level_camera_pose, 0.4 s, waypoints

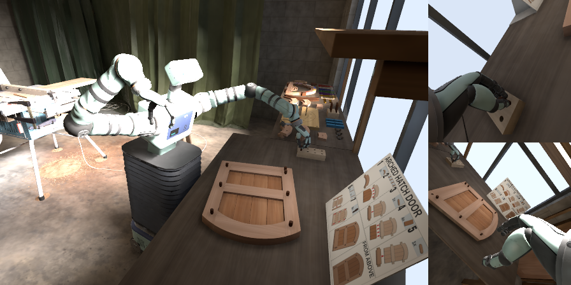R -172 295 770, 0 100 0, 96 0 -28, 59, tips 12 3 104, 18 75 105, 3 75 105. L 482 582 1194, 0 100 0, -75 0 66, 4, tips 13 -32 105, 20 -46 105, 5 -51 106. Base. Camera 641, 1 43 90, 100 -1 0
R457574443500600500596500472059t500500500i500500500m500500500 L621646548500600500425500566004t500500500i500500500m500500500 B500500500

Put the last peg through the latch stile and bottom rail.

R457574443500600500596500472058t500499500 L618635547500600500424500565000t500491497i500502499m500506497
